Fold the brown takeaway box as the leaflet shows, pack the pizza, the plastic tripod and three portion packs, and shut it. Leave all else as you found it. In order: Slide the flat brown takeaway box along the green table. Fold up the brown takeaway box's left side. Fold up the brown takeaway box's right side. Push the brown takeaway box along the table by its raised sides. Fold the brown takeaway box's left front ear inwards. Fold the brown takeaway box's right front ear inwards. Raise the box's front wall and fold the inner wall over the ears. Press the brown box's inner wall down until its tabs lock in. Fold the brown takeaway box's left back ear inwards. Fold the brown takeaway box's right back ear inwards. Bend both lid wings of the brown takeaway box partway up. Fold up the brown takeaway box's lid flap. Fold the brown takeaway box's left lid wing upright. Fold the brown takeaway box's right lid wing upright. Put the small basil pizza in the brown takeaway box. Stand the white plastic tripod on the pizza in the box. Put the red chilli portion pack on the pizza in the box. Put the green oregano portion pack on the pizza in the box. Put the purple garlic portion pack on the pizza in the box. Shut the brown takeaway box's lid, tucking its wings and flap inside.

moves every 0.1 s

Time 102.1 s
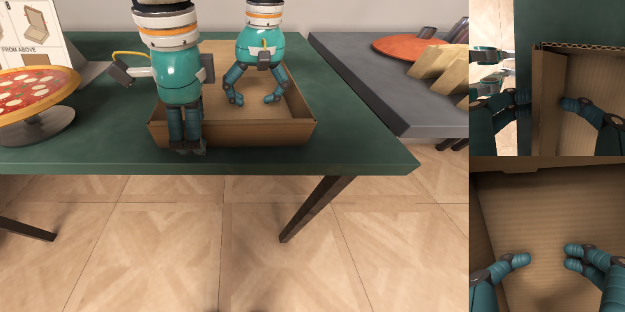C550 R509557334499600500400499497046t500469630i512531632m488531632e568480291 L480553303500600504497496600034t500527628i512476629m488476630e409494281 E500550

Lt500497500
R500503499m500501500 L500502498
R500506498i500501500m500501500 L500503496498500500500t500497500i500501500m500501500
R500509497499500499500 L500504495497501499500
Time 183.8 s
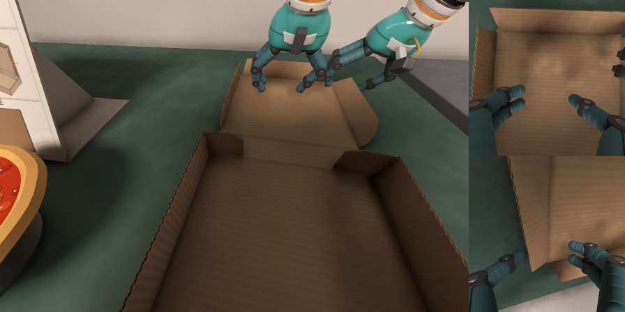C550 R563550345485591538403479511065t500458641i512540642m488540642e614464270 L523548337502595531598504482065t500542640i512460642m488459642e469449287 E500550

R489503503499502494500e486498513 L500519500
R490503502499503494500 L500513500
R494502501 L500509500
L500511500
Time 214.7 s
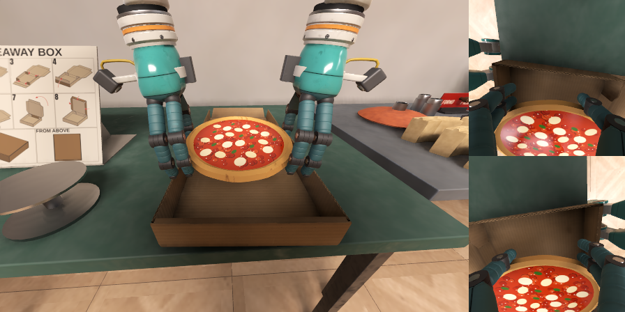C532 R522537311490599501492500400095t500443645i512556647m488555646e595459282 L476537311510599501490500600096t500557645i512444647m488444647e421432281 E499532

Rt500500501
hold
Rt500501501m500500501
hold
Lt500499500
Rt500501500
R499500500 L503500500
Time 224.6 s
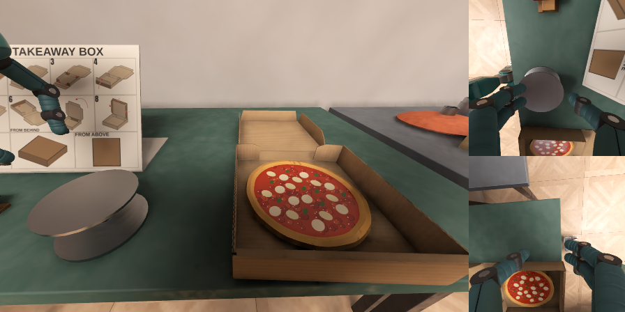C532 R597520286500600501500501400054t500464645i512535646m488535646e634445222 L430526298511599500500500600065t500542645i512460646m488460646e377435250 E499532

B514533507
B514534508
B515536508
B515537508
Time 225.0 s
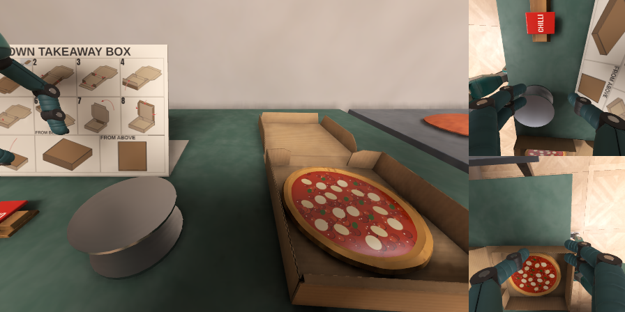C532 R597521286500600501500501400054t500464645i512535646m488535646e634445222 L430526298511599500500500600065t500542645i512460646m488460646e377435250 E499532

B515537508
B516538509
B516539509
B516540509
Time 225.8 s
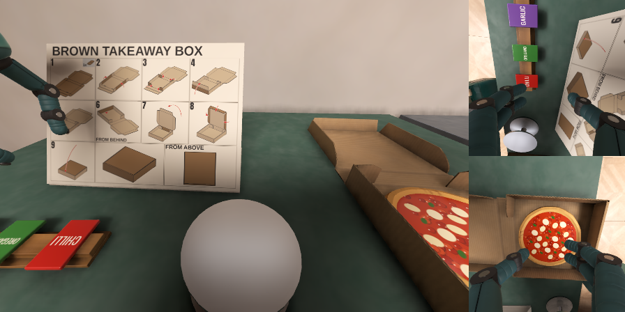C532 R597521286500600500500500400054t500464645i512535646m488535646e634445222 L430526298511599500500500600065t500542645i512460646m488460646e377435250 E499532

B516538509
B515538508
B515537508
B515536508
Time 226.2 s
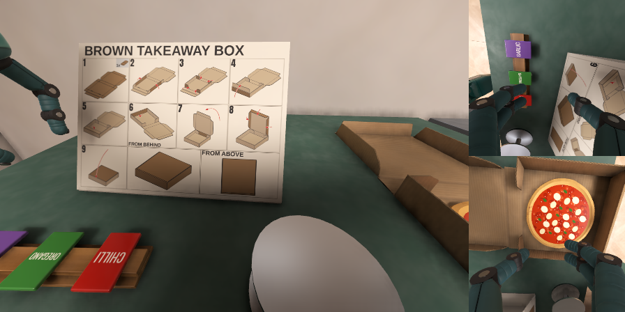C532 R597520286500600501500501400054t500464645i512535646m488535646e634445222 L430526298511599500500500600065t500542645i512460646m488460646e377435250 E499532

B515534508
B514533507
B513532507
B512530507
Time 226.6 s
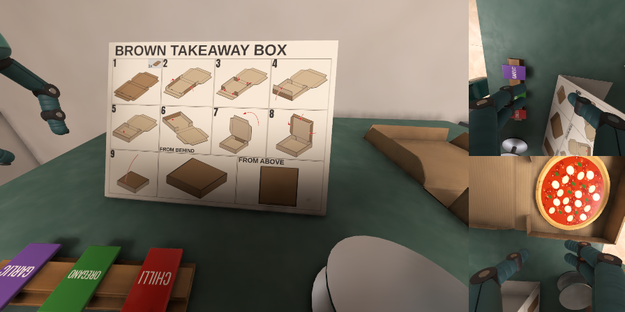C532 R597521286500600501500501400054t500464645i512535646m488535646e634445222 L430526298511599500500500600065t500542645i512460646m488460646e377435250 E499532

B511528507
B511526506
B510524505
B509522505
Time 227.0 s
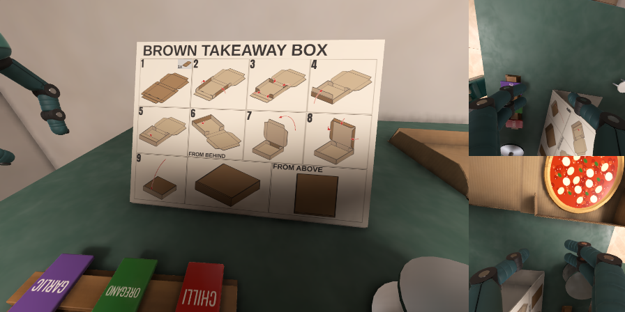C532 R597521286500600501500501400054t500464645i512535646m488535646e634445222 L430526298511599500500500600065t500542645i512460646m488460646e377435250 E499532

B509520505
B508517504
B506515503
B505512503
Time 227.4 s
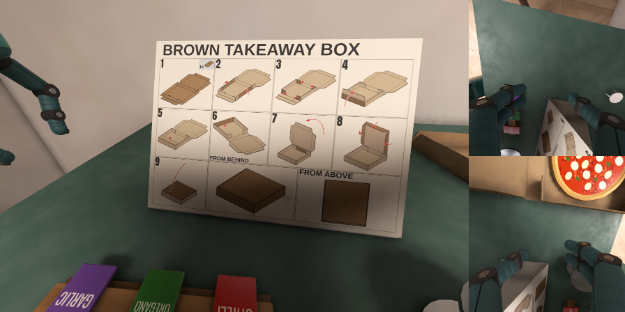C532 R597521286500600500500500400054t500464645i512535646m488535646e634445222 L430526298511599500500500600065t500542645i512460646m488460646e377435250 E499532

B504510502
B503508502
B502505501
hold
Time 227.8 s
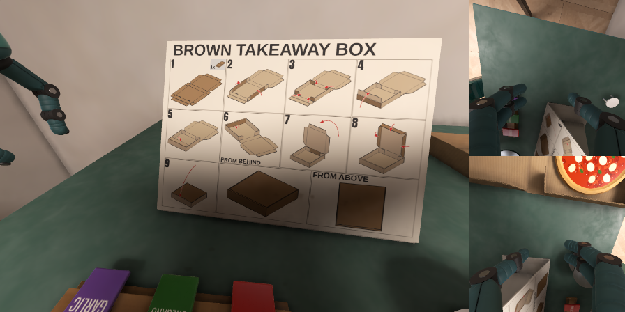C532 R597520286500600501500501400054t500464645i512535646m488535646e634445222 L430526298511599500500500600065t500542645i512460646m488460646e377435250 E499532

hold
L507501513500501500500
L513504528500502500500
L515506536500503500500
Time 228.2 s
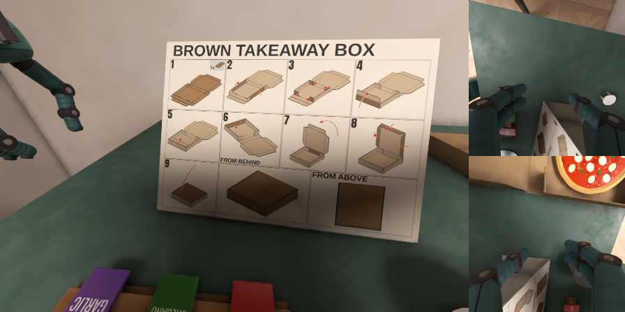C532 R597521286500600501500501400054t500464645i512535646m488535646e634445222 L433526304511599500501500600065t500542645i512460646m488460646e380435256 E499532

L516505538500503500500
L517505539500503500500
L519506542500503500500
L520507545501503500500e533512531
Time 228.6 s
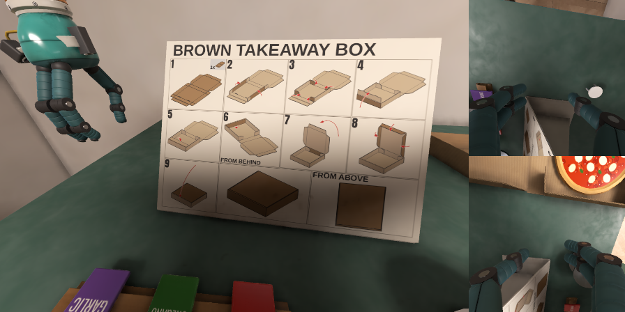C532 R597520286500600501500501400054t500464645i512535646m488535646e634445222 L440529322511599498506501600065t500542645i512460646m488460646e392439270 E499532

L520509546501503500500e535515530
L519511545501503500500
L517516541500503500500
L515518538501503500500
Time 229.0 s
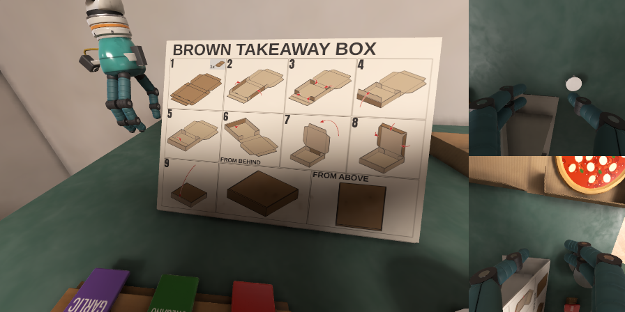C532 R597520286500600501500501400054t500464645i512535646m488535646e634445222 L448534341511599498511501599065t500542645i512460646m488460646e408448282 E499532

L513523533501503500500
L511524529501502500500
L508522524501502500500
L504513514
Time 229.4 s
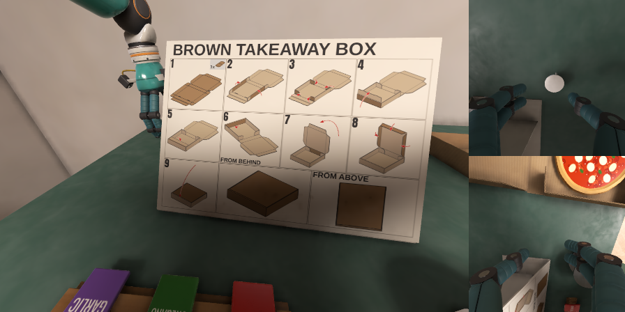C532 R597520286500600501500501400054t500464645i512535646m488535646e634445222 L453544354511599497515501599065t500542645i512460646m488460646e422463289 E499532

L501504505
hold
hold
hold
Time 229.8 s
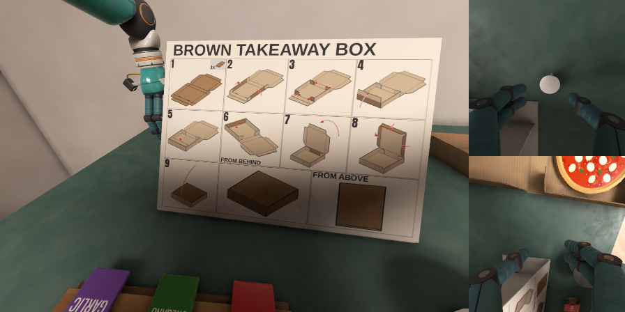C532 R597520286500600501500501400054t500464645i512535646m488535646e634445222 L454545355511599498516501599065t500542645i512460646m488460646e424464290 E499532

hold
hold
L500500501
hold
L500501500
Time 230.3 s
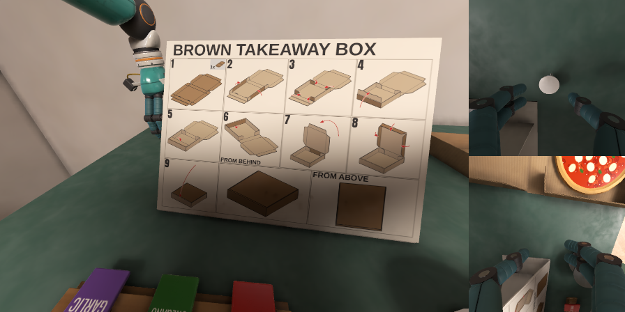C532 R597520286500600501500501400054t500464645i512535646m488535646e634445222 L454545355510599498515500599065t500542645i512460646m488460646e424464290 E499532

hold
hold
L502511502501499500500
L503521504
L503522503
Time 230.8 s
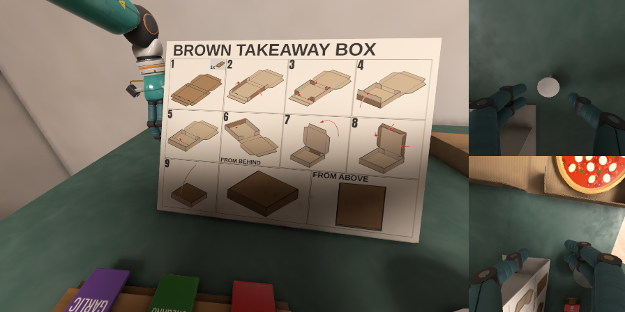C532 R597521286500600501500501400054t500464645i512535646m488535646e634445222 L454550356510599499515500599065t500542645i512460646m488460646e426468290 E499532

L501516502
L500512500
L500508500
L500504500
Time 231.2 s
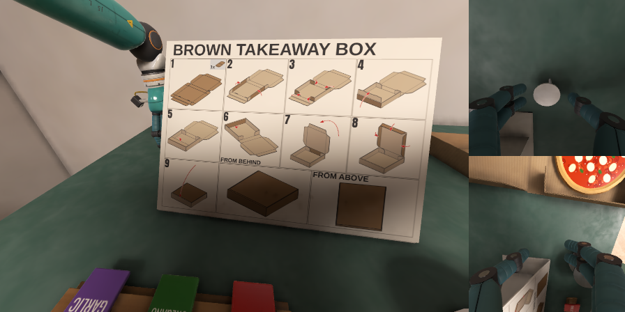C532 R597520286500600501500501400054t500464645i512535646m488535646e634445222 L455555357511599499515500599065t500542645i512460646m488460646e428472290 E499532

hold
hold
Lt500495500i500504500m500504500
Li500505500m500505500
Lt500495500
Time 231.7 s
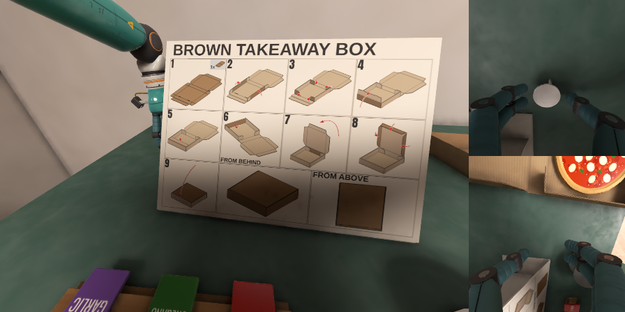C532 R597520286500600501500501400054t500464645i512535646m488535646e634445222 L455555357510599499515500599058t500538645i512463647m488463646e428472290 E499532

Lt500495500i500505500m500505500
Lt500495500i500505500m500505500
Li500505500m500505500
Lt500495500i500505500m500505500
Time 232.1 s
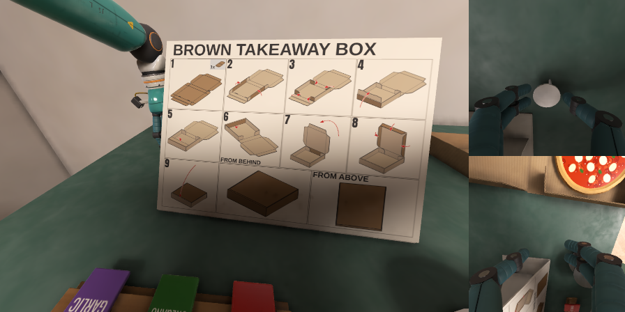C532 R597520286500600501500501400054t500464645i512535646m488535646e634445222 L455555357510599499515500599048t500533645i512468647m488468646e428472290 E499532

Lt500496500i500505500m500505500
Lt500496500i500505500m500505500
Lt500496500i500505500m500505500
Lt500496500i500505500m500505500
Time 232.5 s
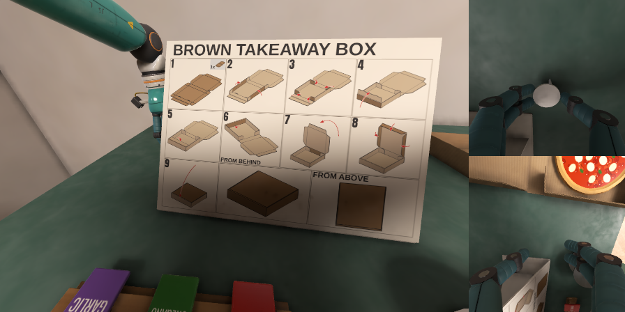C532 R597520286500600501500501400054t500464645i512535646m488535646e634445222 L455555357510599499515500599038t500529645i512473647m488474646e428472290 E499532

Lt500496500i500505500m500505500
Lt500501500i500500499m500505500
Lt500498499i500502499m500501499
Lt500494499i500504499m500503499
Li500503500m500501500
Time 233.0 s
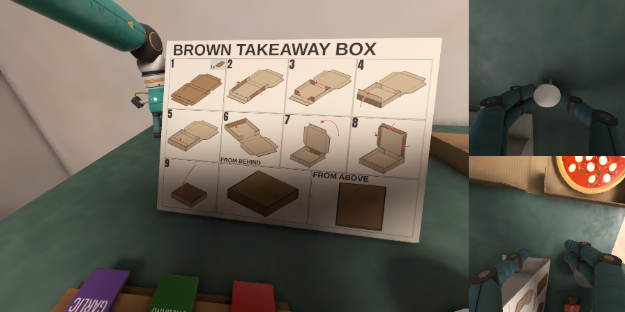C532 R597520286500600501500501400054t500464645i512535646m488535646e634445222 L455555357510599499515500599036t500528645i512475646m488476646e428472290 E499532

Lt500496499m500501500
hold
Li500504499m500503499
hold
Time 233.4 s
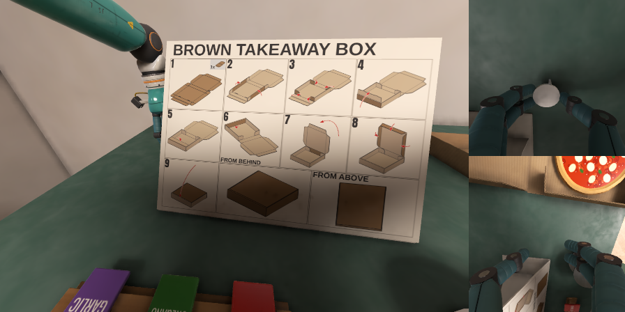C532 R597520286500600501500501400054t500464645i512535646m488535646e634445222 L455555357510599499515500599036t500527645i512474647m488475647e428472290 E499532

hold
L500498500t500496499i500504499
L500493500t500495499
L500481500
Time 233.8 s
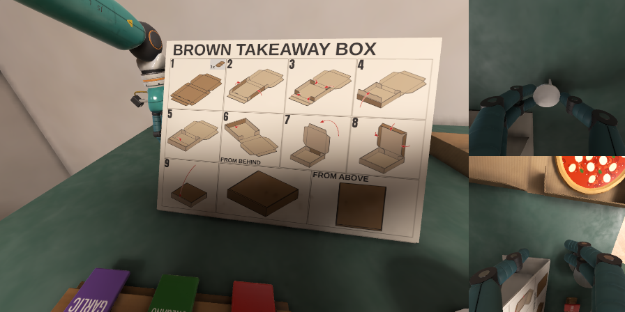C532 R597520286500600501500501400054t500464645i512535646m488535646e634445222 L454554357510599499515499599035t500527645i512475646m488476646e427471290 E499532

L500471500m500503499
L499465499
L498464495
L495466486i500504499
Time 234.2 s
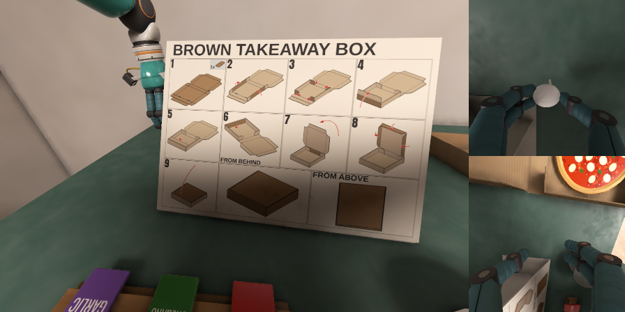C532 R597520286500600501500501400054t500464645i512535646m488535646e634445222 L454540356510599499515499599035t500527645i512475646m488476646e423461289 E499532

L492471476e473465489
L488480466t500495499m500504499
L485488459
L483495455
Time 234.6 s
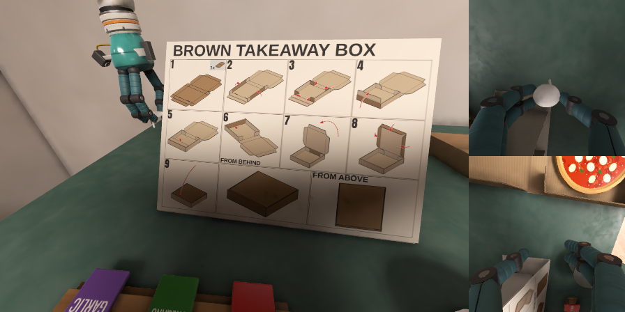C532 R597521286500600501500501400054t500464645i512535646m488535646e634445222 L449531342510599499514499599035t500527645i512475646m488476646e408447282 E499532

L482497455
L481498456
L480499457
L481500459e473489474
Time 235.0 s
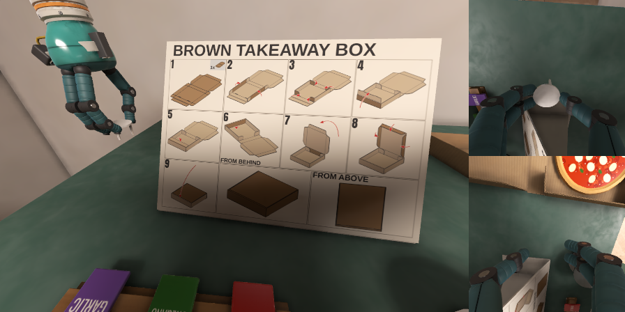C532 R597521286500600501500501400054t500464645i512535646m488535646e634445222 L441530322511599500514499599035t500527645i512475646m488476646e392440270 E499532

L482500461e476490474
L483500464
L483500466
L484500468
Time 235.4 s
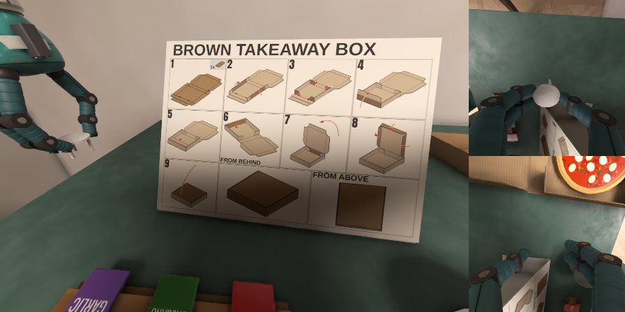C532 R597520286500600501500501400054t500464645i512535646m488535646e634445222 L433529306511599499514499599035t500527645i512475646m488476646e382437258 E499532

L486500471
L492500482
hold
hold
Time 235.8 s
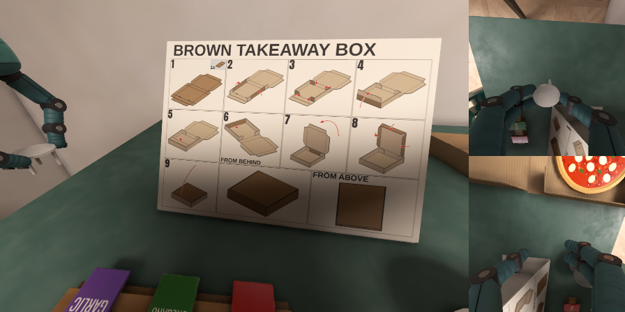C532 R597520286500600501500501400054t500464645i512535646m488535646e634445222 L430529297511599499514499599035t500527645i512475646m488476646e377437251 E499532

hold
hold
B499499500
B498496500
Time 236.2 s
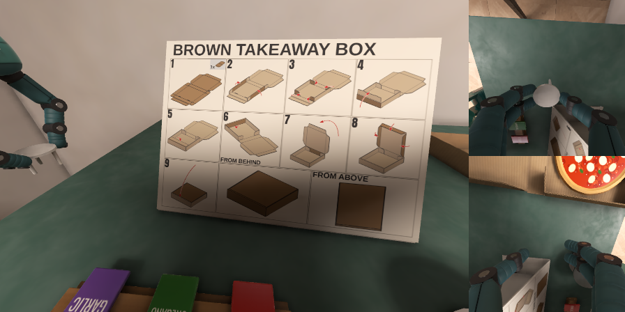C532 R597520286500600501500501400054t500464645i512535646m488535646e634445222 L430530298511599499514500599035t500527645i512475646m488476646e377437252 E499532

B497493499
L501499500500500501500 B495490499
B493487499
B492484499
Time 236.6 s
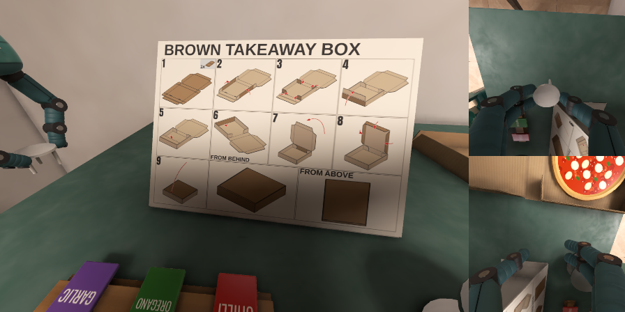C532 R597520286500600501500501400054t500464645i512535646m488535646e633445223 L430529298510599499514500599035t500527645i512475646m488476646e376437252 E499532

L501500499 B491481499
B490479498
B489477498
B487474498
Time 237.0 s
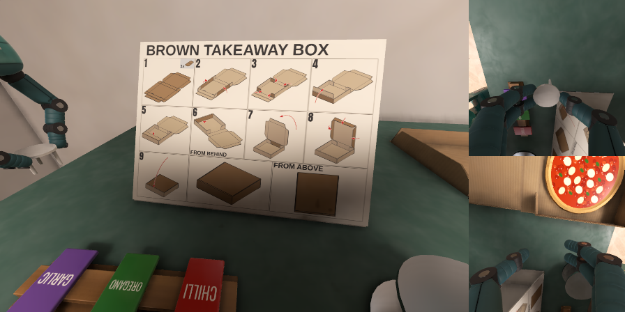C532 R597520286500600501500501400054t500464645i512535646m488535646e633445223 L430529297510599499514500599035t500527645i512475646m488476646e376437252 E499532

B486472498
B485470498
B485468498
B484467497
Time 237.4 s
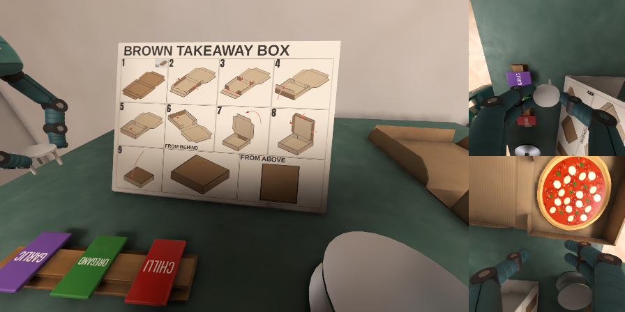C532 R597520286500600501500501400054t500464645i512535646m488535646e632445223 L430529298510599499514500599035t500527645i512475646m488476646e375437253 E499532

B483466497
B482464497
B482463497
B481462497
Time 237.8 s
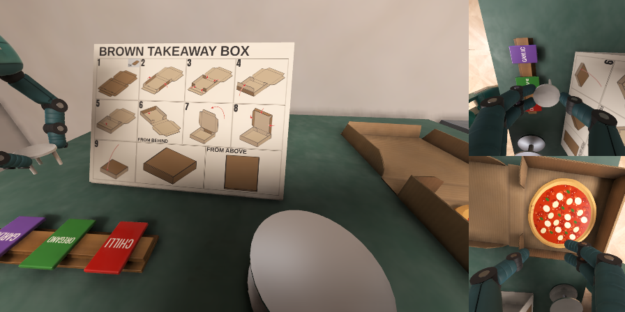C532 R597520286500600501500501400054t500464645i512535646m488535646e632445223 L430529298510599499514500599035t500527645i512475646m488476646e375437253 E499532

B481461497
B481461497
B481462497
B481462497
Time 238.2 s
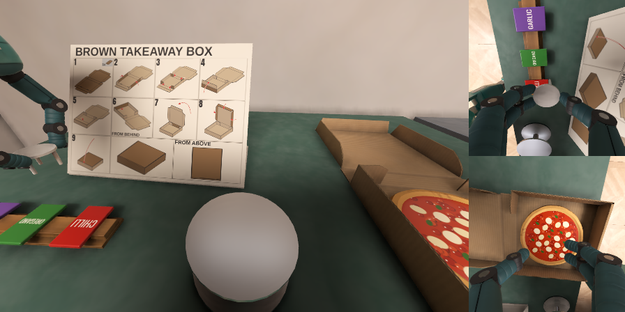C532 R597521286500600501500501400054t500464645i512535646m488535646e632445223 L430529298510599499514500599035t500527645i512475646m488476646e375437253 E499532

B481462497
B481462497
B482463497
B482463497
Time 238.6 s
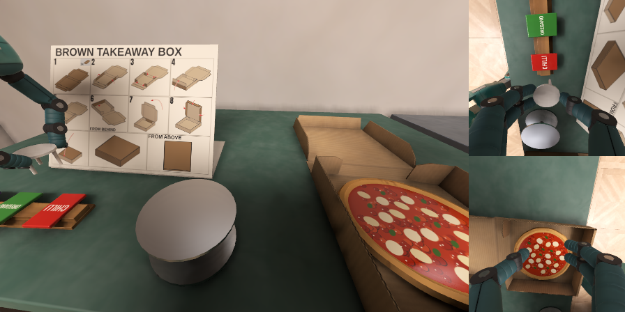C532 R597521286500600501500501400054t500464645i512535646m488535646e632445223 L430529298510599499514500599035t500527645i512475646m488476646e375437253 E499532

B483465498
B484466498
B484468497
B485470497
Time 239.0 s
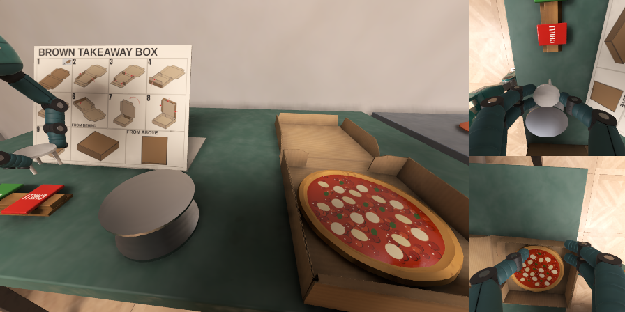C532 R597521286500600501500501400054t500464645i512535646m488535646e632445223 L430529297510599499514500599035t500527645i512475646m488476646e375437253 E499532

B486472498
B487474498
B488477498
B490479499
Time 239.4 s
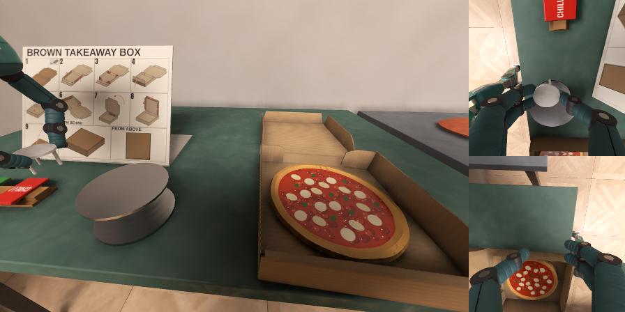C532 R597521286500600501500501400054t500464645i512535646m488535646e633445223 L430529298510599499514500599035t500527645i512475646m488476646e376437253 E499532

B491481499
B492484499
B494487499
B495489499
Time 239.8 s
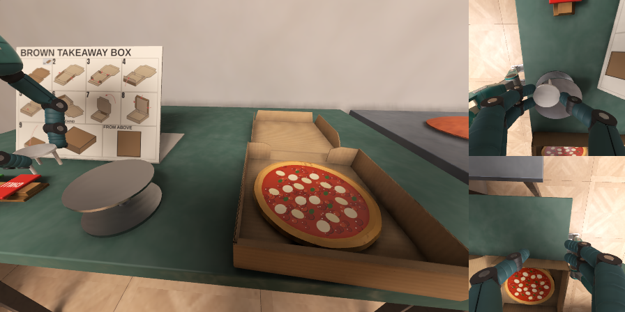C532 R597521286500600501500501400054t500464645i512535646m488535646e633445223 L430529298510599499514500599035t500527645i512475646m488476646e376437252 E499532

B496492499
B498495499
hold
hold
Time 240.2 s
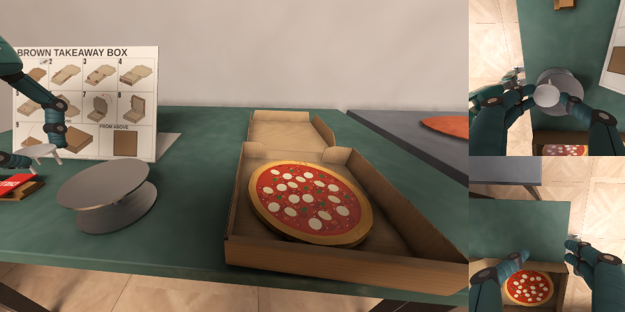C532 R597521286500600501500501400054t500464645i512535646m488535646e634445222 L430529298510599499514500599035t500527645i512475646m488476646e377437252 E499532

hold
hold
hold
E502501
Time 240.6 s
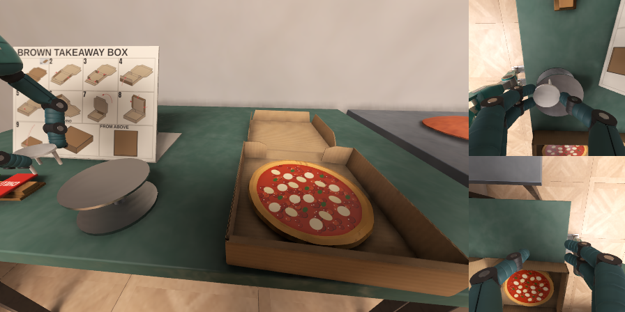C532 R598520286500600501500501400054t500464645i512535646m488535646e634445222 L430529298510599499514500599035t500527645i512475646m488476646e377437252 E499532

E518504
E547509
E579515
E598518
